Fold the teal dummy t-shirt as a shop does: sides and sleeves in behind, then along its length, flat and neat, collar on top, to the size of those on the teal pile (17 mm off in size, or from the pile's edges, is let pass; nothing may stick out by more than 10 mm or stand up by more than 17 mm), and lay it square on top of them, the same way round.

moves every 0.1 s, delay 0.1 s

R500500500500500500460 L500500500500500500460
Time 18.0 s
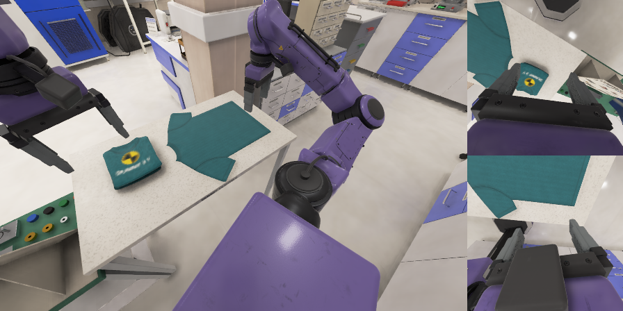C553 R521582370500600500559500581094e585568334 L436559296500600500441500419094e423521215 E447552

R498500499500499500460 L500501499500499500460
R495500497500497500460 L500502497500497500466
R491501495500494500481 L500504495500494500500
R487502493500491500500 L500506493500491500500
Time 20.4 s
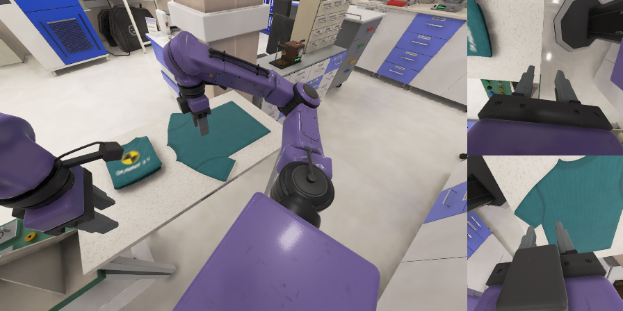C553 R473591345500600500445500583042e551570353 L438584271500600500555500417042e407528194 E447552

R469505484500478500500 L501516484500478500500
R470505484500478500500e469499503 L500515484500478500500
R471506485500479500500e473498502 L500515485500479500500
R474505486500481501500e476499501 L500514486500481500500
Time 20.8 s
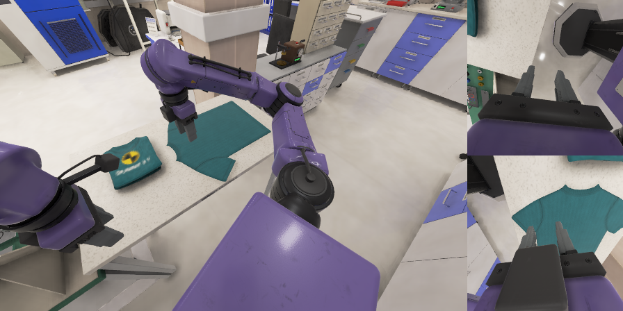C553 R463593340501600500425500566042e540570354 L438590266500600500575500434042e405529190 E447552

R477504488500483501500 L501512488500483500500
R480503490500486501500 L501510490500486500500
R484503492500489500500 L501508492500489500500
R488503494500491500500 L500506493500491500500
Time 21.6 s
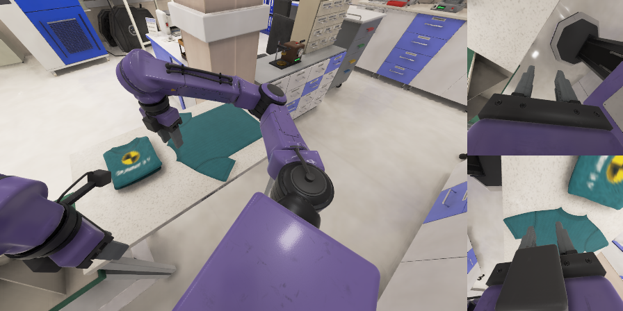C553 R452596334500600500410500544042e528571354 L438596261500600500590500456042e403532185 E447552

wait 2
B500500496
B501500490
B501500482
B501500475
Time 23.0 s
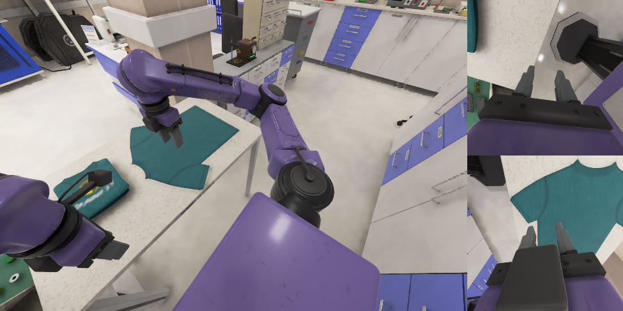C553 R452596334500600500410500544042e528571354 L439596261500600500590500456042e403532185 E447552

B504500425
B504500422
B505500420
B505500417
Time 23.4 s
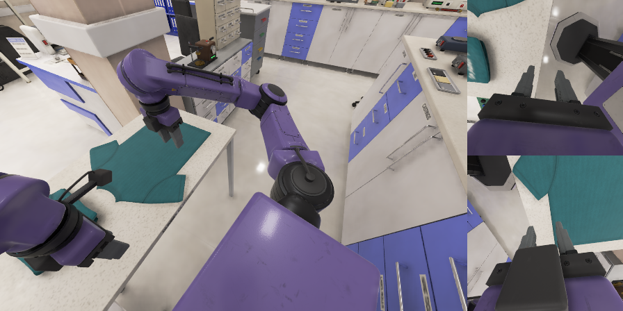C553 R452596335500600500410500544042e532571354 L438596261500600500590500456042e401532189 E447552

B505500415
R501500500 B505500414
B505500413
B505500413
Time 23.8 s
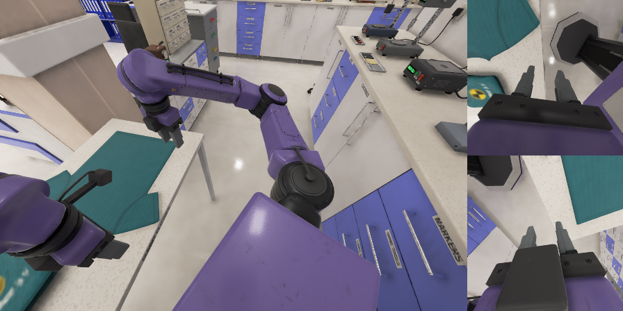C553 R452596335500600500410500544042e528571354 L438596261500600500590500456042e403532185 E447552

B505500413
B505500415
B505500416
B505500419
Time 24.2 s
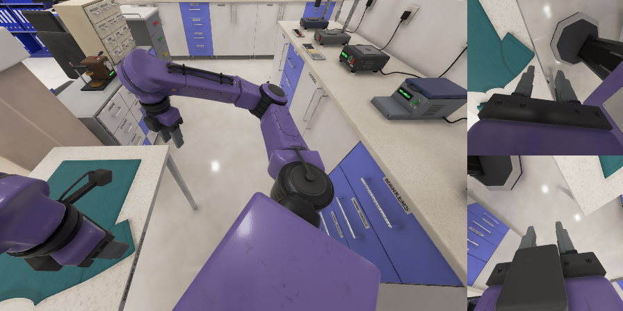C553 R452596335500600500410500544042e532571354 L438596261500600500590500456042e401532189 E447552

B504500421
B504500425
B504500429
B504500434
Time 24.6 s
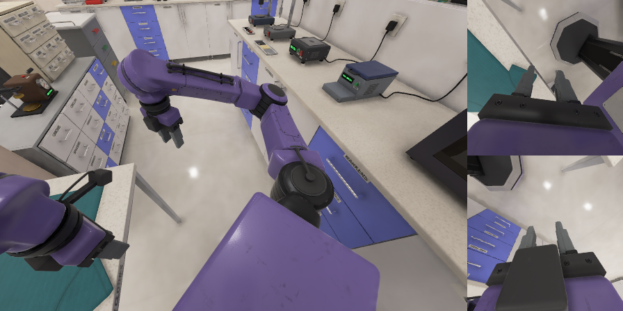C553 R452596335500600500410500544042e531571354 L438596261500600500590500456042e401532188 E447552

B504500439
B504500445
R499500499 B503500450
B503500456
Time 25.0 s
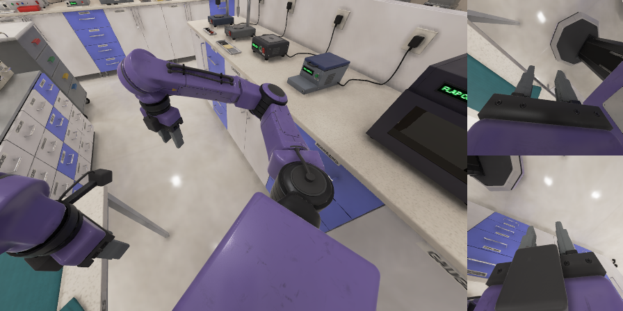C553 R452596335500600500410500544042e528571354 L438596261500600500590500456042e403532185 E447552

B502500462
L500500499 B502500469
B502500476
B501500483
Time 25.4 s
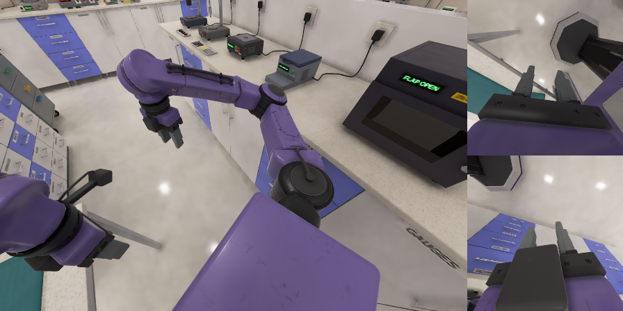C553 R452596334500600500410500544042e529571354 L438596261500600500590500456042e402532186 E447552

R499500499 L499500499 B500500490
B502500497
R499499499 B510500500
B524500501
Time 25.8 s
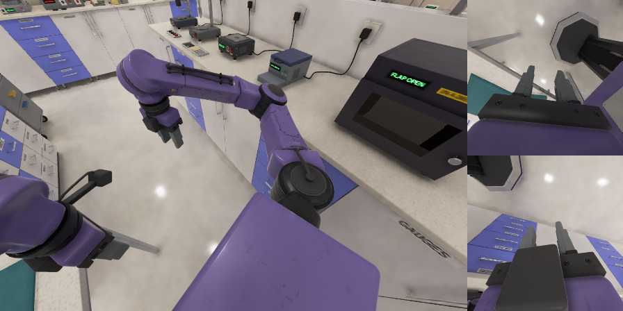C552 R452596334500600500410500544042e526571355 L438595261500600500590500456042e401532186 E447552

B538500500
B549500498
B557500498
B560500499
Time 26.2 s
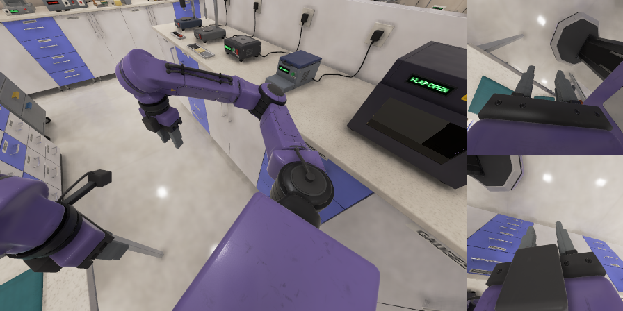C553 R452596334500600500410500544042e525571356 L438596261500600500590500456042e400532187 E447552

B559500499
B555500499
B546500500
B534500500
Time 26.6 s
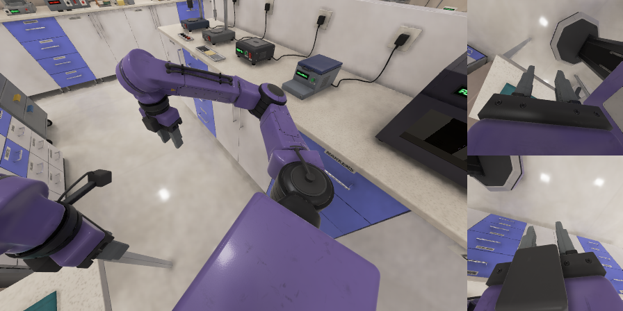C553 R452596334500600500410500544042e526571355 L439596261500600500590500456042e401532186 E447552

B520500500
B507500502
B500500508
B499500518
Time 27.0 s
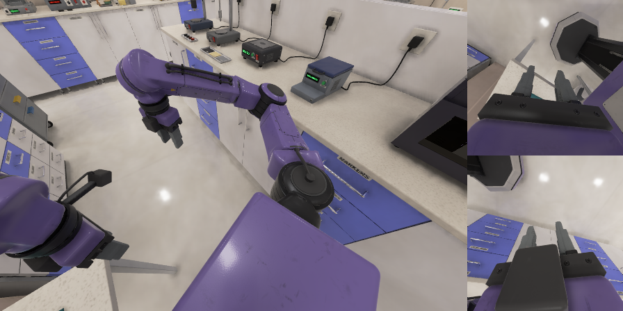C553 R452596334500600500410500544042e527571354 L438596261500600500590500456042e403532184 E447552

B499500529
R497501500 B500500538
L498500499 B500500545
B500500552
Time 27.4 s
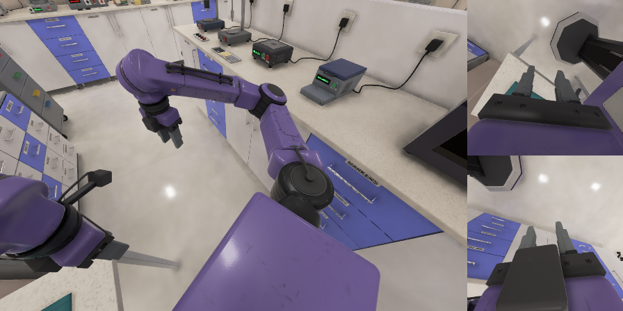C553 R452596334500600500410500544042e525571354 L438596261500600500590500456042e403532183 E447552

B500500559
R500500499 B500500565
R499500499 B500500570
R499500499500499500500 L500500499 B500500575
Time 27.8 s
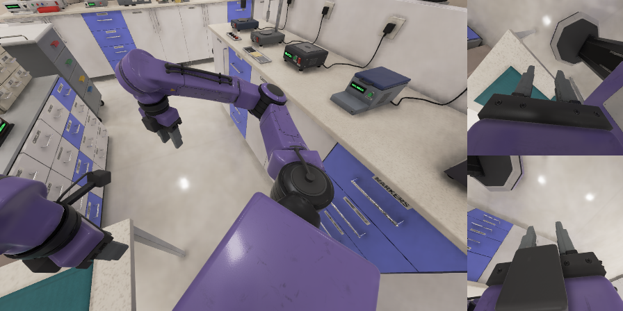C553 R452596334500600500410500544042e524571354 L438596260500600500590500456042e404532182 E447552

B500500579
B499500582
L500500499500499500500 B499500583
B500500584
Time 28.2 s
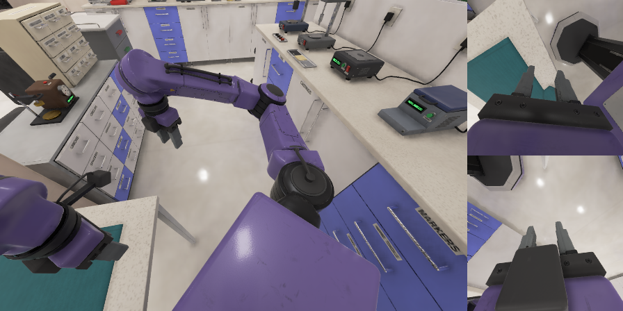C553 R452596334500600500410500544042e527571354 L438596260500600500590500456042e403532184 E447552

L500500500 B500500583
B500500581
B500500578
B500500574
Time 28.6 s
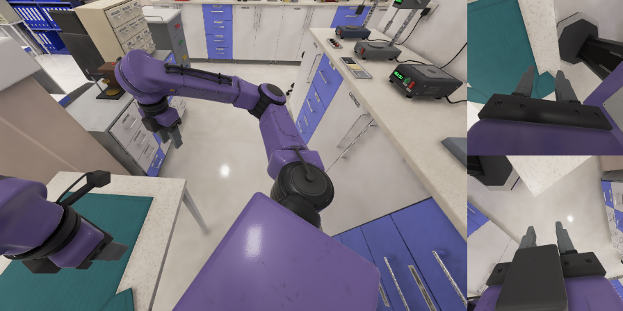C553 R452596334500600500410500544042e523571355 L438596260500600500590500457042e404532181 E447552

B500500569
B500500563
B500500557
B499500550
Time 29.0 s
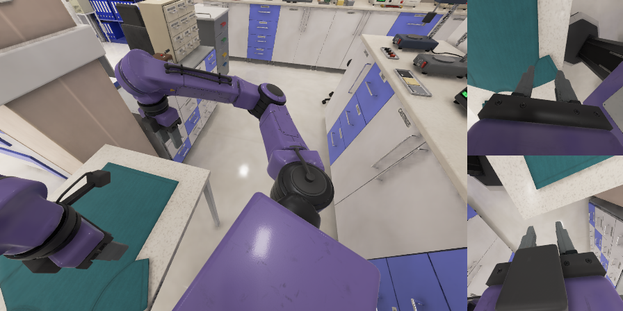C553 R452596334500600500410500544042e525571355 L438596260500600500590500457042e403532182 E447552

R501500500 B499500542
B500500533
L501499501500501500500 B500500524
R501500501 B500500514
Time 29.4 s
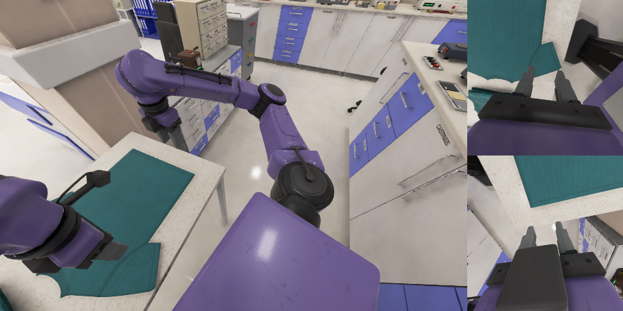C552 R452596334500600500410500544042e526571355 L438596260500600500590500457042e403532184 E447552

R502500501500501500500
hold
hold
hold
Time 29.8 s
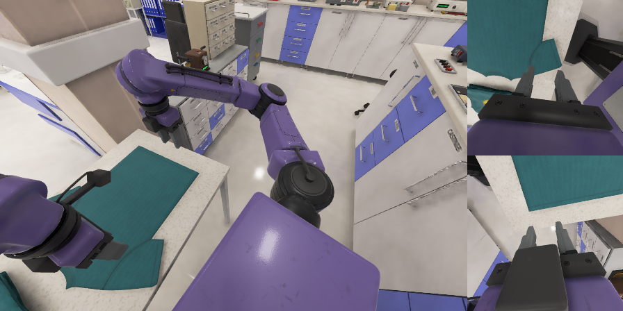C553 R452596334500600500410500544042e528571354 L438595260500600500590500456042e402532185 E447552

hold
E503500
E520499
E550498
E585496
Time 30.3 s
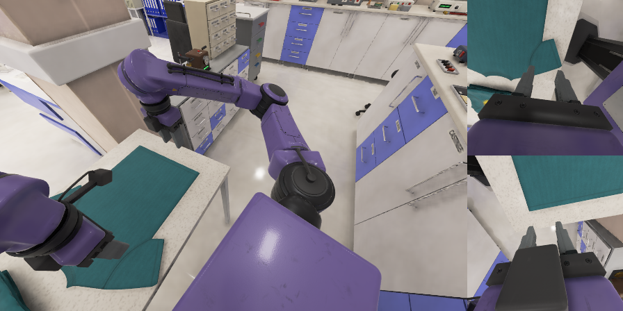C552 R456596336500600500412500548042e533571353 L440595263500600500588500452042e401532189 E449552

E614495
E629494
E627494
E609495
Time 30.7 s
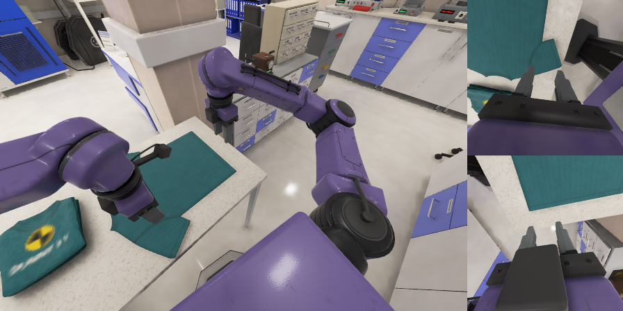C551 R509596345500600500443500582042e585571326 L461596287500600500557500418042e393532238 E476551

E577496
hold
hold
hold
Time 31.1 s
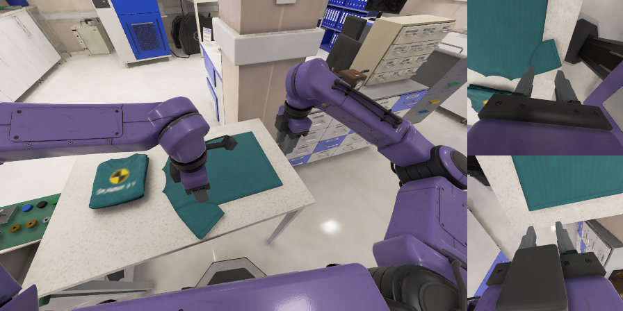C550 R546596336500600500472500596042e612572294 L482596297500600500528500404042e402533272 E494550

hold
hold
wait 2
R500503498500500500490 L499502497500498500490
R500507495 L498504495500496500500
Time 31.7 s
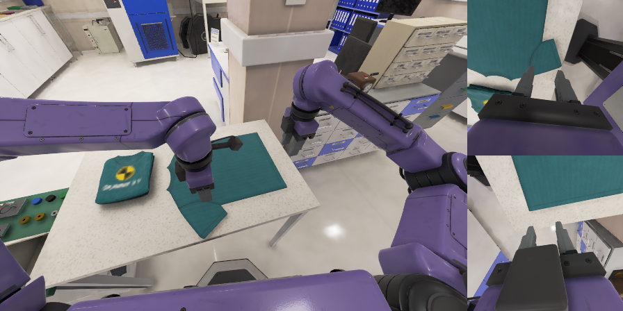C550 R547596336500600500474500596040e613572293 L483596297500600500527500404042e403533274 E495550

R500514491 L497507491500493500500
R499519489 L497511488500490500500
R499523487 L496515486500488500500
R499525486 L496519485500486500500
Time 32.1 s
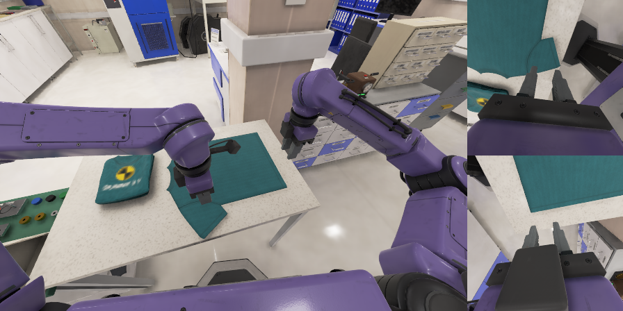C550 R547601333500600500474500596032e614575291 L482599294500600500535500406032e401534273 E495550

R499527487500499500500 L496522485500485500500
R500528488e505518493 L496525486500485500500
R500528489 L496527488500485500500
R500529491 L497529490500485500500
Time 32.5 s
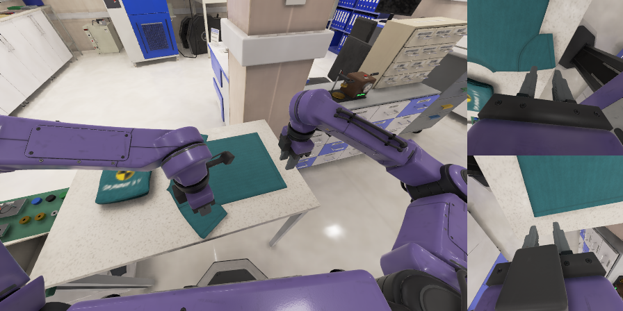C550 R547611329500600500473500596032e617580288 L481607289500600500551500414032e400536274 E495550

R500529493 L498530492500485500500
R500529494 L498531493500485500500
R500529496 L498532494500486500500
R500529497e502516494 L499533496500486500500
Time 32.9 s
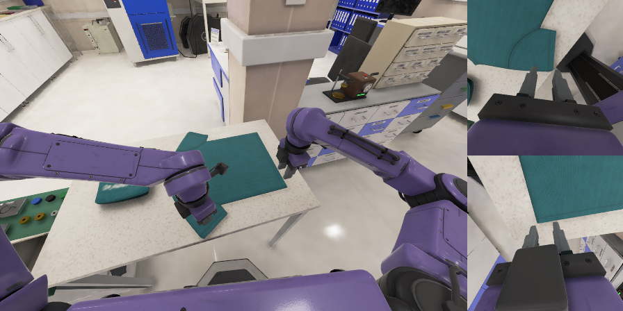C550 R547620326500600500473500596032e618585286 L480617286500600500565500424032e400539277 E495550

R499527499e501516495 L499533497500490500500
R500525500e501514495 L500532499500493500500
R500520500e501510496 L500527499
R500515500 L500521500
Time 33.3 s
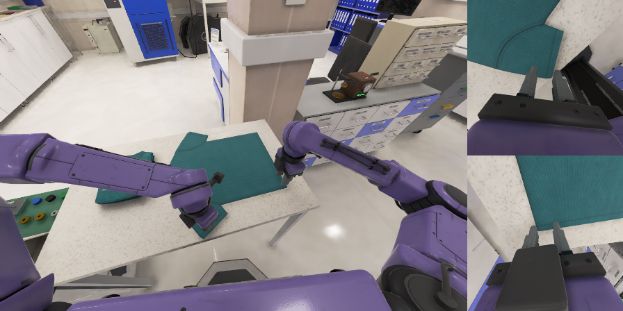C550 R547630326500600500473500596032e618590284 L480629286500600500574500433032e402543281 E495550

R500508499 L500512500
R500504500 L500506500
hold
R500500500
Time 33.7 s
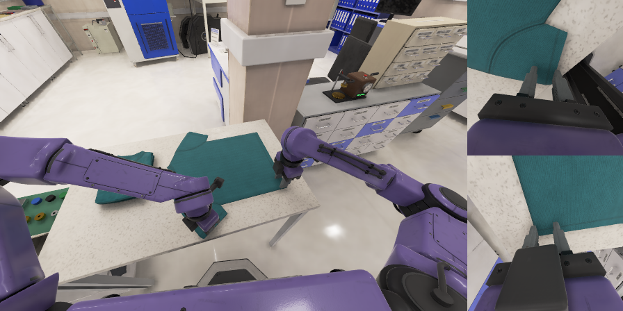C550 R547633326500600500473500596032e618591284 L480633286500600500574500433032e403545282 E495550

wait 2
R500500500
R500501500 L500501500
R500502500 L500502500
R500503500 L500503500
R500503500 L500503500
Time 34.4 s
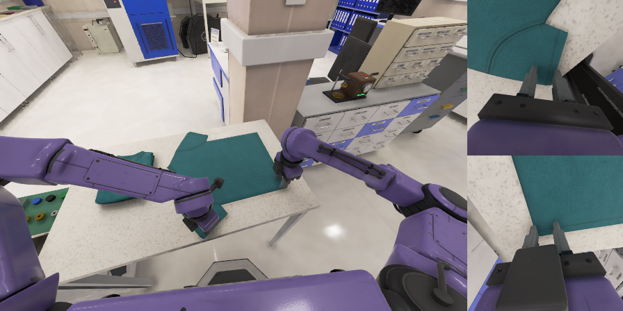C550 R547633326500600500473500596032e618591284 L480633286500600500574500433032e403545283 E495550

R500503500 L500503500
R500503500 L500504500
L500504500
L500504500
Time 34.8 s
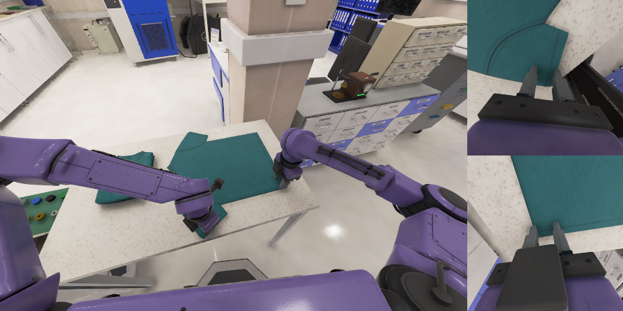C550 R547634326500600500473500596032e618591284 L480635286500600500574500433032e403545283 E495550

L500503500
L500503499
hold
R500501500
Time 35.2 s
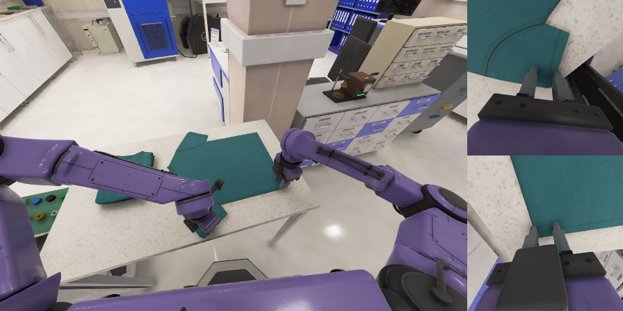C550 R547635326500600500473500596032e618591284 L480636286500600500574500433032e403546284 E495550

hold
hold
hold
hold
hold
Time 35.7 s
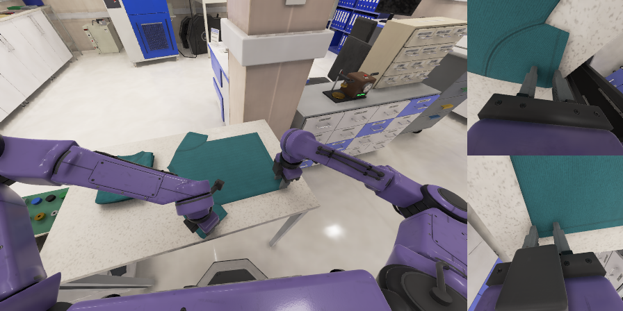C550 R547635326500600500473500596032e618591284 L480636286500600500574500433032e403546284 E495550

R500501500 L500502500
R500502500
R500503499
hold
R500502500 L500503500
hold
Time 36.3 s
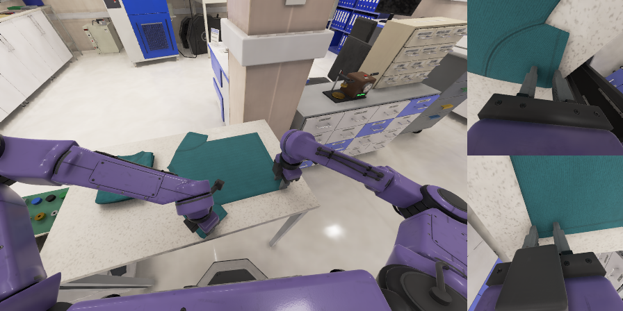C550 R547636326500600500473500596032e619591284 L480636286500600500574500433032e404546284 E495550

hold
R500502500
hold
L499502500
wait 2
R500502501500499500490 L499502500500500500490
R499502503 L498503501
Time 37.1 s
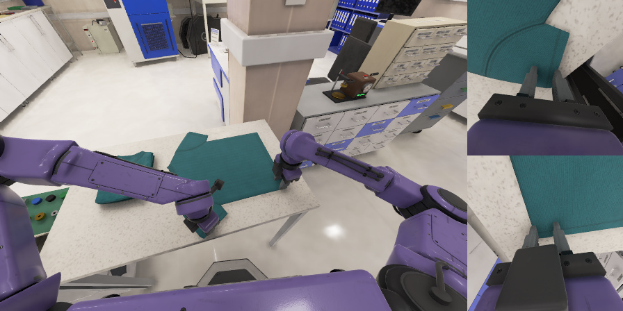C550 R547636326500600500473500596028e618592284 L480636286500600500574500433022e403546284 E495550

R498502504 L497503503
R499502504 L497503503500500500497
hold
L498502502
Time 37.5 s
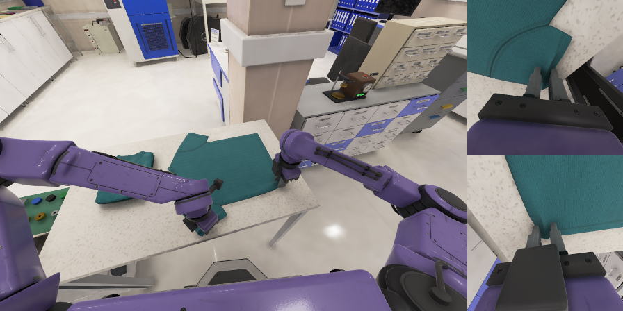C550 R547636327500600501472500596022e618592285 L479636287500600500574500433020e402546283 E495550

hold
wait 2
R499503501499500500490 L499503501500500501490
R499503503 L498503502500500501490
R498502505 L496502503
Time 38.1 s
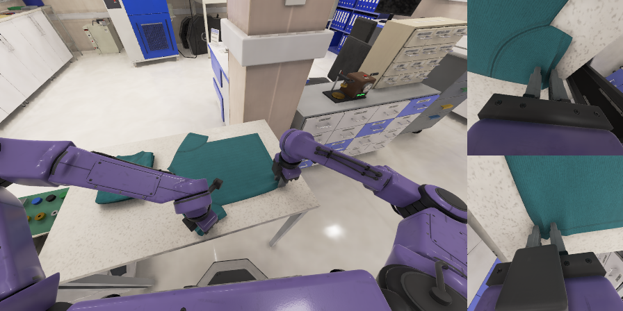C550 R546636327500600500472500596017e618592285 L479636287500600500574500433010e402546283 E495550

R499502505500500500500
R499503504
L499503501
L500503501500500500505
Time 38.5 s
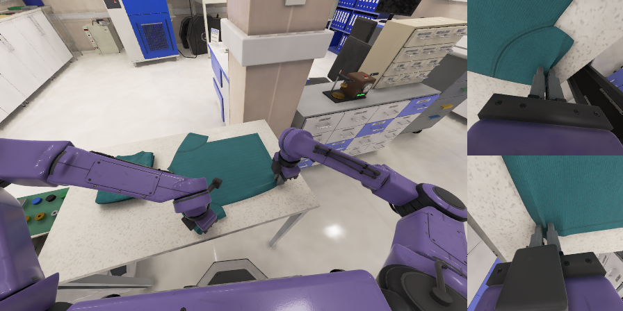C550 R546636328500600500472500596012e617592285 L478636287500600500574500433010e402546283 E495550

hold
hold
L499503501499500500497
hold
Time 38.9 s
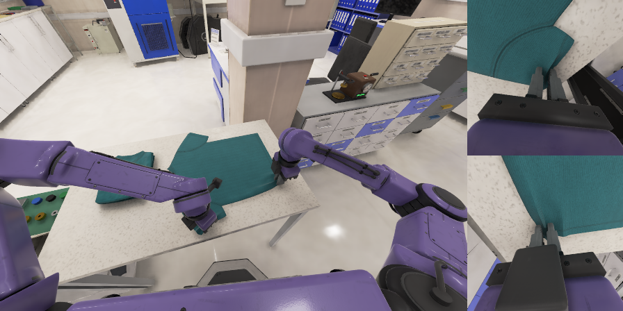C550 R546636329500600501472500596012e617592285 L478636287500600501574500433013e402546283 E495550

hold
hold
R500503500500500500494 L499503501500500500494
R499503502500500500494 L499503502500500500494
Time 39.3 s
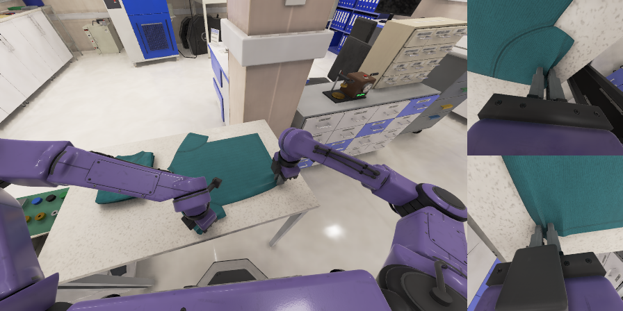C550 R546636329500600501472500596012e617592285 L478636288500600500574500433005e401546283 E495550

R499503503499500500495 L498503502
hold
L498502502
L498503502500500500490
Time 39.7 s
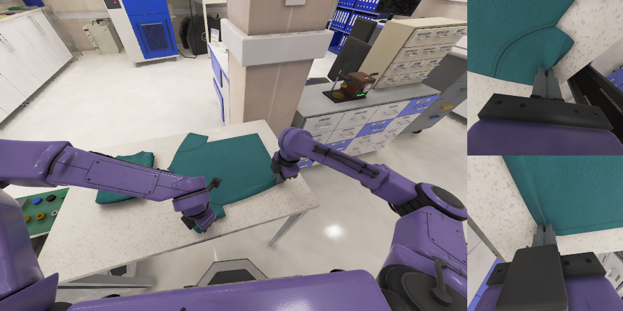C550 R546636329500600500472500596005e617592286 L478636288500600500574500433005e401546283 E495550

R500502501500500500490 L499503501
hold
hold
hold
hold
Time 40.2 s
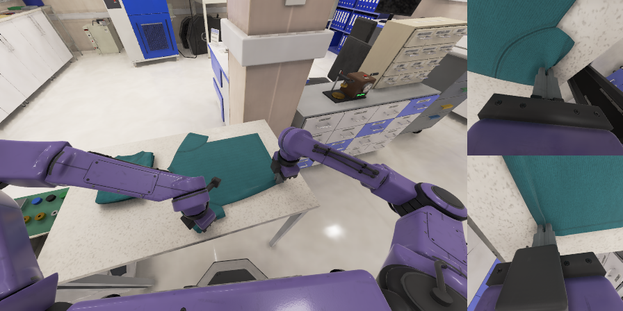C550 R546636329500600500472500596004e617592286 L478636288501600500574500433004e401546282 E495550

hold
R500502500499500500500 L499500501500501501500
R500501500498501500500 L499497501499502500500
R500500501 L499493501499504499500
R500499501497500499500 L500489502498505498500
R500497501497500499500 L499485503498507498500
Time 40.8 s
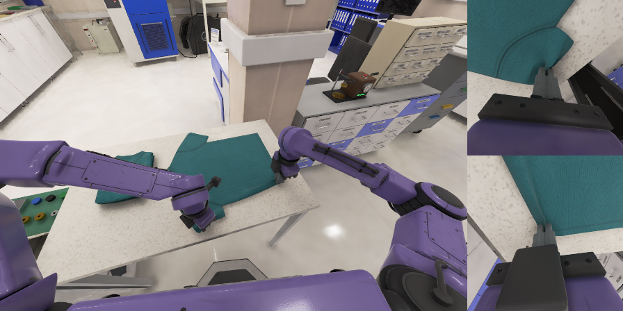C550 R546635329500600499473501596004e617591286 L477634288501600499572498430004e400546281 E495550

R499496501496500499500 L499482504497508498500
R499494502496500499500 L498480507497509498500
R499494503495500499500 L498478509496510497500
R499493503495500499500 L497477512496510497500
